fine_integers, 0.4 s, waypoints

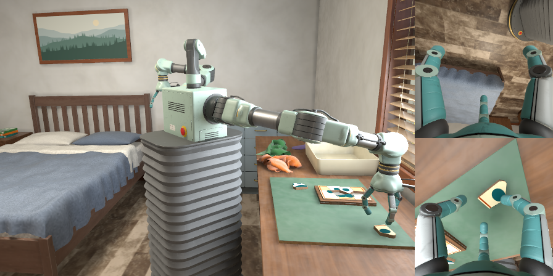R 318 -711 67, 0 0 -100, -98 20 0, 70, tips 0 -43 146, 37 21 147, -37 22 147. L 164 587 324, 0 0 -100, 0 -100 0, 142, tips 0 82 147, 71 -41 147, -71 -41 147. Base. Camera -709 -1206 584, 54 81 -23, 83 -56 -3
31786,-71062,6695,-19837,24318,55,7019,0,-4312,14649,3733,2140,14670,-3717,2190,14708,16444,58653,32374,31410,0,-26,14210,0,8201,14657,7110,-4105,14652,-7109,-4105,14653,0,0,0

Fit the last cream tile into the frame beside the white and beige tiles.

29657,-73235,5306,-20943,23462,15,7084,0,-4278,14652,3779,2167,14673,-3745,2216,14712,16447,58620,32394,31405,-1,-15,14210,0,8202,14656,7110,-4105,14652,-7110,-4106,14652,-5,12,1
